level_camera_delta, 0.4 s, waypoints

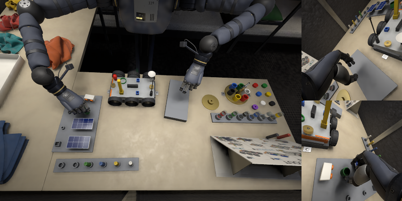R -298 675 299, 0 100 0, 83 0 -55, 27, tips 15 18 124, 15 76 126, 7 44 74, -10 40 66, -21 39 60. L 215 611 405, -1 100 0, 42 0 91, 32, tips 15 -23 124, 24 -70 125, 6 -70 125, -10 -40 66, -21 -39 60. Base. Camera 744, 6 89 46, 100 -6 0

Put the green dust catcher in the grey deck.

R499502500500499500499t500500500m500500500r500500500l500500500 L500500500500500500499t500500500i500500500m500500500r500500500l500500500 B500500500
